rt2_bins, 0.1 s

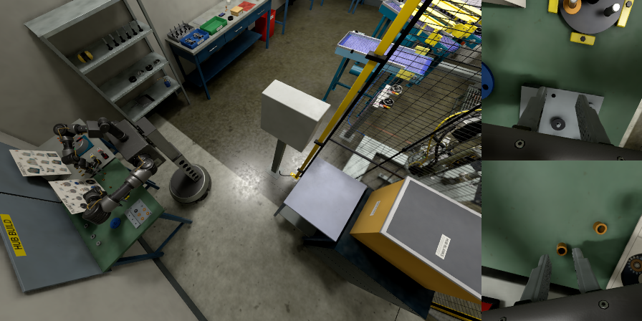R 480 -334 909, -1 0 -100, 83 56 0, 30. L 455 132 944, 0 0 -100, -100 -2 0, 40. Base. Camera -126 1110 2245, -25 -35 -90, -69 72 -9

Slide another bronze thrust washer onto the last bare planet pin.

0 128 128 128 128 128 128 186 126 143 126 128 128 142 163 128 128 128
